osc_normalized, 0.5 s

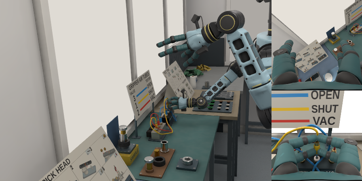R 637 -316 119, 100 3 -6, 3 -100 0, 0, tips 19 -5 109, 19 8 109, -19 9 108, -19 -9 108. L 394 439 559, 85 -21 -48, -43 -80 -41, 112, tips 19 66 131, 19 -66 131, -19 -66 131, -19 66 131. Base. Camera 147 1458 737, 35 -90 -27, -94 -34 -7

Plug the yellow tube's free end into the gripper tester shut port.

[0.019, 0.000, -0.062, -0.014, 0.020, 0.001, 1.00, 0.000, 0.000, 0.000, 0.000, 0.000, 0.000, 0.000, 0.000, 0.000, 0.000, 0.000, 0.000, 0.000, 0.002, -0.001, 0.000, 0.000, 0.000, -1.00, 0.000, 0.000, 0.000, 0.000, 0.000, 0.000, 0.000, 0.000, 0.000, 0.000, 0.000, 0.000, 0.000, 0.000, 0.000]
